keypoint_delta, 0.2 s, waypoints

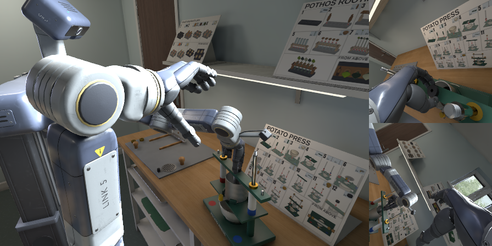R 16 136 399, 57 71 41, 13 -58 80, 96, tips 15 -12 123, 21 106 124, 4 106 125, -13 107 122, -28 104 102. L 155 439 682, -1 100 0, -36 0 -93, 27, tips 15 -25 124, 24 -68 125, 6 -68 125, -10 -40 61, -22 -39 56. Base. Camera 675, -2 37 93, 100 6 0

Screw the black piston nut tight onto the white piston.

R500500501500500498500500499 L499500501510501518494501483t503472490i498513496m499514495r500500502l501500501 B499500500
